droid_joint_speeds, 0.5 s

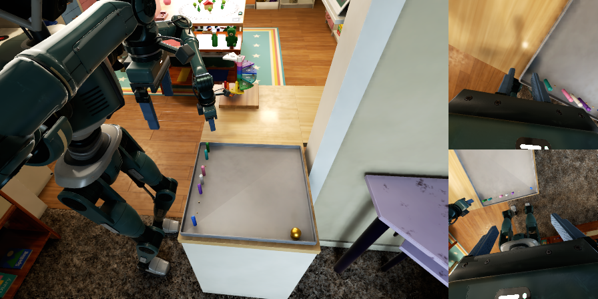R joints 129 38 -93 114 -53 97 -103, 332 -120 469, 0 0 -100, 0 -100 0, 110. L joints 73 56 -101 119 -115 73 86, 372 224 110, 6 2 -100, 31 -95 0, 34. Torso joints 455. Base. Camera 531 -546 801, -10 67 -74, 99 10 -4

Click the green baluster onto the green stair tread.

[0.00, 0.00, 0.00, 0.00, 0.00, 0.00, 0.00, 0.00, -0.08, -0.33, 0.01, -0.08, 0.04, 0.08, 0.15, 0.66, 0.000, 0.000, 0.000, 0.000]
